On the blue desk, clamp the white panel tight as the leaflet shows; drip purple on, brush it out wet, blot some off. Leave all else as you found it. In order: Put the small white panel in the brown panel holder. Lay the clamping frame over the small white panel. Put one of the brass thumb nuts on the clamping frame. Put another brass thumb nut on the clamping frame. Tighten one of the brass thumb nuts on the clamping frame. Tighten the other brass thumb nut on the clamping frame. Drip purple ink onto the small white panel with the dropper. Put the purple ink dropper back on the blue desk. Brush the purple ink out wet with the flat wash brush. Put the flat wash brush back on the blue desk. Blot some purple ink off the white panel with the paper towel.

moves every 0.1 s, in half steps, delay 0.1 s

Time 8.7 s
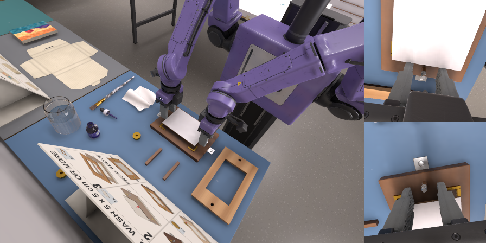C551 R503645374501600499560500580038e532521416 L539645347500600500560500580038e599531337

R505522497 L493518507
R505514497 L493510507
R500506498 L498502502
R495502503 L502500498
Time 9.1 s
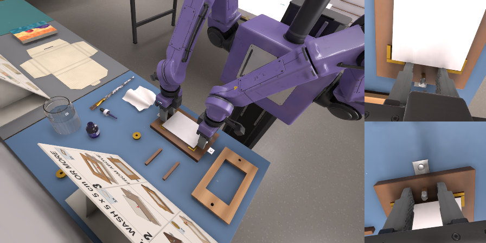C551 R503649374501600499560500580038e529523413 L539648347500600500560500580038e597533337

R493504505 L505500497
R493504507 L507504495
R495504503
hold
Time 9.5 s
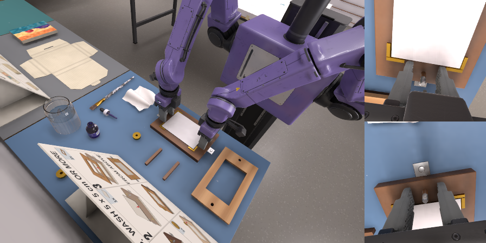C551 R503649375502600499560500580038e528524414 L540649347498600501560500580038e597532336

hold
R498490502 L501486496
R498472502 L506472489500506500540
R498438502 L515450474500522500540
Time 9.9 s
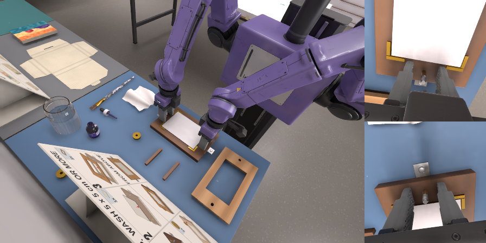C551 R502648375502600499560500580038e527524414 L540648346498600501560500580038e598532336

R500412500 L526440462500538500540
R502410500e545472551 L528446459500544500526
R500426500 L526462462500542498500
R502442502503498496500e491490559 L521478467498538498500
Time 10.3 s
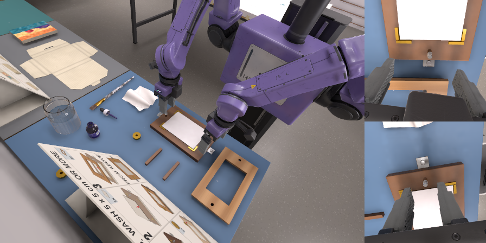C551 R502635375501600498560501580038e533519422 L544639341498600501575501566094e606529330

R498448500502498498500e423510601 L516484469498536498500
R494446499502496500500e391526621 L518484469498538500500
R476430497503486507500e394538616 L529482455498554500500
R456412494504470511508e418540588 L540480439498572500500
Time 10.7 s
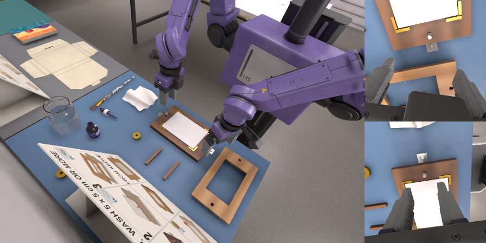C551 R502626375502600499558499581038e526519436 L547636335499600501588500547094e612529323

R432410485508450520500e441534552 L550482420498586500500
R411422477510432524500e456526518 L553486415500592498500
R392446469510420531500e460524494 L554492413498592498500
R383466461508414532500 L551496414498592500500
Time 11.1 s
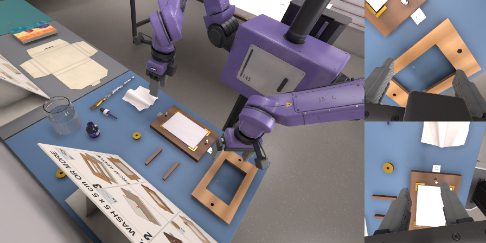C551 R490611373491600502532501595046e514525448 L556633323499600501600501500094e624532311

R379482452504412533500 L551502414498588500500
R381492442500410533500 L550506418498580500500
R385502433494410533500 L544508431498560500500
R390510426490410533500 L532510451498540500500
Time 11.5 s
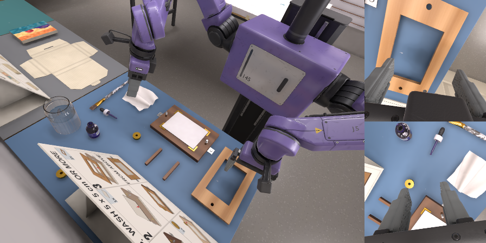C551 R470608364473596494481500598046e505531446 L564633308500600501587501451094e638541300

R396516419486412532500 L517506473498520500500
R403520414482414529500
R406528408481424523500
R409534403482438519500
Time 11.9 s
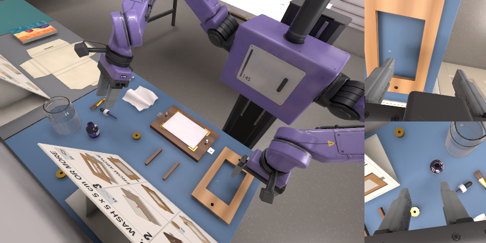C551 R453610350466590471436500577046e495541445 L568634304499600500580500440094e644545297

R412542397488460512500e457568427
R415548392e469564398
R422556387
R429564384498496502500
